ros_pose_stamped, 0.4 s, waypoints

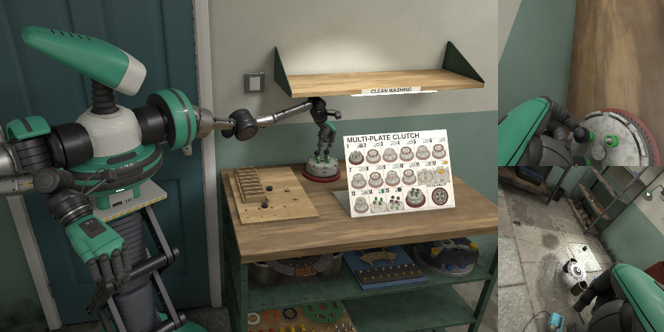R 486 -202 278, 13 2 -99, 97 21 13, 5, tips 15 32 125, 16 61 126, 7 43 74, -10 40 66, -21 39 59. L 143 874 129, -1 -21 -98, -1 -98 21, 25, tips 15 -19 124, 15 -74 126, 6 -43 74, -10 -40 66, -22 -39 59. Base. Camera 1076 -389 801, -67 59 -44, 66 75 0
right_pose: {position: {x: 0.4858, y: -0.2023, z: 0.2777}, orientation: {x: 0.626, y: 0.777, z: 0.049, w: 0.046}}
right_gripper: {position: 0.0047}
right_thumb: {thumb_x: 0.0149, thumb_y: 0.0324, thumb_z: 0.1246}
right_index: {index_x: 0.0157, index_y: 0.0612, index_z: 0.1257}
right_middle: {middle_x: 0.0065, middle_y: 0.0431, middle_z: 0.0736}
right_ring: {ring_x: -0.0101, ring_y: 0.0401, ring_z: 0.0661}
right_little: {little_x: -0.0213, little_y: 0.0391, little_z: 0.0593}
left_pose: {position: {x: 0.1429, y: 0.8741, z: 0.1286}, orientation: {x: 0.994, y: -0.006, z: -0.006, w: 0.105}}
left_gripper: {position: 0.0253}
left_thumb: {thumb_x: 0.0148, thumb_y: -0.0186, thumb_z: 0.1243}
left_index: {index_x: 0.0149, index_y: -0.0742, index_z: 0.1256}
left_middle: {middle_x: 0.0062, middle_y: -0.0434, middle_z: 0.0742}
left_ring: {ring_x: -0.0098, ring_y: -0.0404, ring_z: 0.0660}
left_little: {little_x: -0.0215, little_y: -0.0395, little_z: 0.0591}
base: {forward: 0.0000, left: 0.0000, turn_left: 0.000}

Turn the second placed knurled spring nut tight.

right_pose: {position: {x: 0.4852, y: -0.2022, z: 0.2779}, orientation: {x: 0.626, y: 0.777, z: 0.050, w: 0.046}}
right_gripper: {position: 0.0051}
right_thumb: {thumb_x: 0.0148, thumb_y: 0.0325, thumb_z: 0.1246}
right_index: {index_x: 0.0163, index_y: 0.0613, index_z: 0.1258}
right_middle: {middle_x: 0.0065, middle_y: 0.0431, middle_z: 0.0737}
right_ring: {ring_x: -0.0101, ring_y: 0.0401, ring_z: 0.0659}
right_little: {little_x: -0.0210, little_y: 0.0391, little_z: 0.0594}
left_pose: {position: {x: 0.1190, y: 0.8734, z: 0.1160}, orientation: {x: 0.994, y: -0.006, z: -0.006, w: 0.105}}
left_gripper: {position: 0.0256}
left_index: {index_x: 0.0143, index_y: -0.0753, index_z: 0.1256}
left_middle: {middle_x: 0.0066, middle_y: -0.0433, middle_z: 0.0740}
left_ring: {ring_x: -0.0099, ring_y: -0.0404, ring_z: 0.0655}
left_little: {little_x: -0.0208, little_y: -0.0395, little_z: 0.0583}
